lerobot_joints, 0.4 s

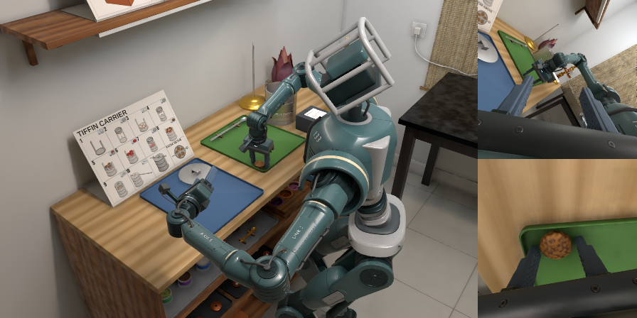R joints 93 52 -110 119 -99 81 -9, 376 -233 18, -3 -14 -99, 97 -22 0, 52. L joints 50 71 -54 101 -12 62 -44, 429 194 245, 3 -100 0, -70 -2 71, 68. Torso joints 327. Base. Camera -11 1172 1050, 26 -78 -57, -95 -30 -3
{"right_j1.pos": 92.5, "right_j2.pos": 52.0, "right_j3.pos": -110.4, "right_j4.pos": 119.1, "right_j5.pos": -99.2, "right_j6.pos": 81.2, "right_j7.pos": -8.8, "right_grip.pos": 47, "left_j1.pos": 50.5, "left_j2.pos": 71.2, "left_j3.pos": -54.1, "left_j4.pos": 101.5, "left_j5.pos": -12.0, "left_j6.pos": 62.1, "left_j7.pos": -44.4, "left_grip.pos": 61, "t1.pos": 326.6, "forward.pos": 0.0, "left.pos": 0.0, "turn_left.pos": 0.0}

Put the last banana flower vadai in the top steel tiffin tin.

{"right_j1.pos": 92.5, "right_j2.pos": 52.0, "right_j3.pos": -110.4, "right_j4.pos": 119.1, "right_j5.pos": -99.3, "right_j6.pos": 81.2, "right_j7.pos": -8.8, "right_grip.pos": 35, "left_j1.pos": 50.5, "left_j2.pos": 71.2, "left_j3.pos": -54.1, "left_j4.pos": 101.5, "left_j5.pos": -12.0, "left_j6.pos": 62.1, "left_j7.pos": -44.3, "left_grip.pos": 61, "t1.pos": 326.6, "forward.pos": 0.0, "left.pos": 0.0, "turn_left.pos": 0.0}
